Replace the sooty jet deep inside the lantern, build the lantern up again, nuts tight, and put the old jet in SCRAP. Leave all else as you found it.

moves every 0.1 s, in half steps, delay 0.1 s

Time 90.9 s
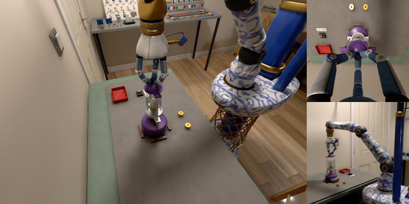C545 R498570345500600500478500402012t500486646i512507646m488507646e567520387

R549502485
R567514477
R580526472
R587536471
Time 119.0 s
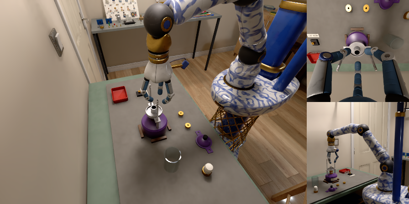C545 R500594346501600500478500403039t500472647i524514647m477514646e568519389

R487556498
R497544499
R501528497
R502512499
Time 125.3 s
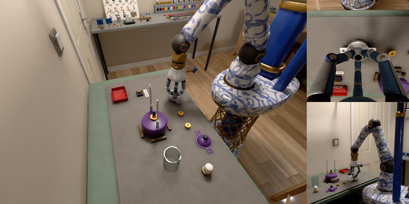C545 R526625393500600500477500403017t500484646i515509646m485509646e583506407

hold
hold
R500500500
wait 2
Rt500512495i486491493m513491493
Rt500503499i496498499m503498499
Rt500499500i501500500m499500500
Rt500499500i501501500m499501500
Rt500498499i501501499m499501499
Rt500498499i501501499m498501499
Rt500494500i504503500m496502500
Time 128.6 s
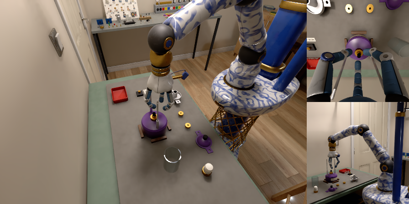C545 R501603347501600501477501403032t500476646i521512646m479512646e568520389

R476528493
R490536499
R498534501
R501526502
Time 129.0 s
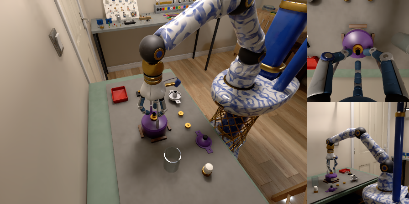C545 R498610346500600500477500403032t500476646i521512646m479512646e564523387

R500514500
hold
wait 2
R503500501t500504500i496498500m503498500
hold
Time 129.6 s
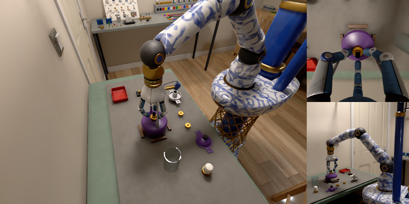C545 R498612346500600500477500403032t500476646i520512646m479512646e564523387

Rt500504500i496498500
Rt500504500i496498500m503498500
Rt500504500i496498500m503498500
Rt500504500i496498500m503498500
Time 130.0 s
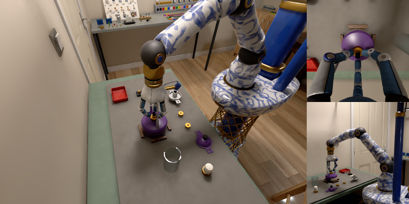C545 R498612346500600500477500403021t500482646i516509647m483510646e564523387

Rt500504500i496497500m503498500
Rt500504500i496497500m503498500
Rt500504500i496497500m503498500
Rt500504500i495498500m504498500
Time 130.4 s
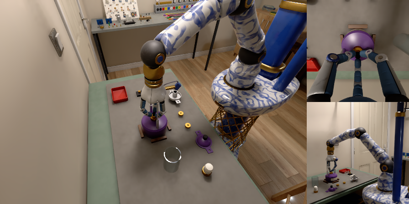C545 R498612346500600500477500403012t500487646i511506647m486508646e564523387

Rt500499500i499500499m504498500
Rt500502498i495498497m503498498
Rt500507496i490494494m508495495
Rt500508496
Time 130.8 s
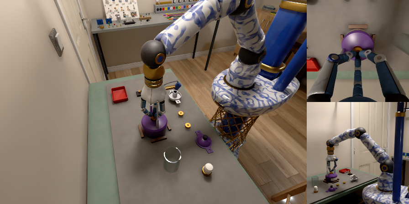C545 R498612346500600500477500403009t500487646i510506647m488507647e564523387

Rm508496495
Rt500507497
hold
R500496500
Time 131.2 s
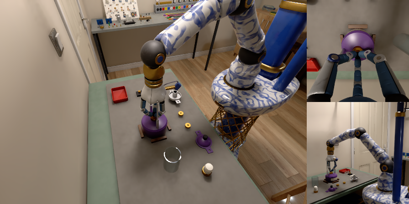C545 R498612346500600500477500403008t500488646i509505646m488507646e564523387

R500482500
R501466502
R504448503
R506436503
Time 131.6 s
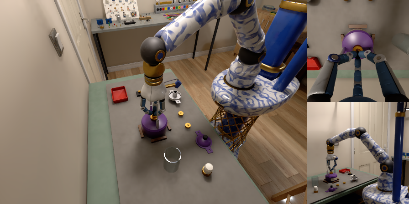C545 R498607346500600500477500403008t500488646i509505646m488507646e566521388

R518430508
R532430517
R544444526
R550464537t500507497i490494494m510494495
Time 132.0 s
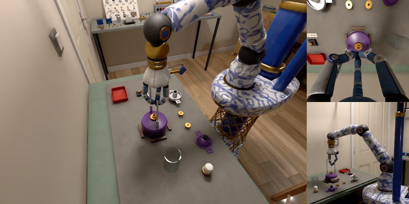C545 R503593348500600500477500403008t500488646i509505646m488507646e573515392

R547488547t500508496i489493493m511494494
R537508555t500510495i487492492m512493493
R524532564
R512550571
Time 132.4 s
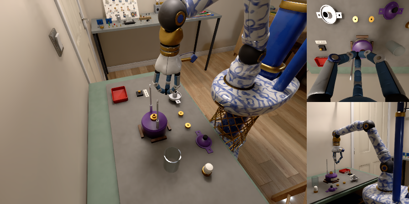C545 R512591359500600500478500403007t500489646i509505646m488507646e582508399

R496564575t500508496i489493493m511494494
R483572573t500509495i488493492m512493493
R472576566
R466578559
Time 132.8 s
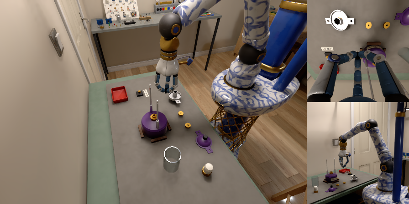C545 R510606374500600500477500403007t500489646i509505646m488507646e578509402

R462580555i488493493
R462576548
R467568536
R477558524
